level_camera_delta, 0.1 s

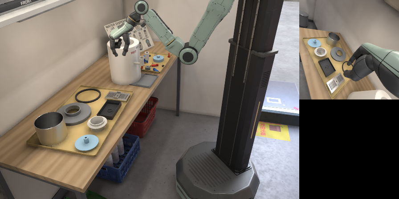R -179 555 1303, -5 100 -1, -97 -5 -23, 10, tips 19 36 149, 21 77 150, 8 53 90, -14 48 80. Base. Camera 1683, -2 55 83, 100 4 0

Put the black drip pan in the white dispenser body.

R501499499500500500500t500500500i500500500m499500500r500500500 B501500529
